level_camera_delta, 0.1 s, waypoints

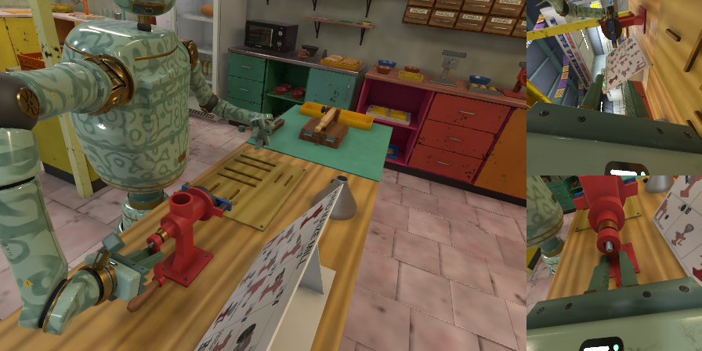R -187 502 466, 40 35 85, 91 -1 -42, 17. L 19 471 1023, -17 0 -99, 38 92 -7, 34. Base. Camera 622, 5 51 86, 99 -10 0

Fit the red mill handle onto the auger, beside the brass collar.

R502499504500500500483 L500500500500500500500 B500501500
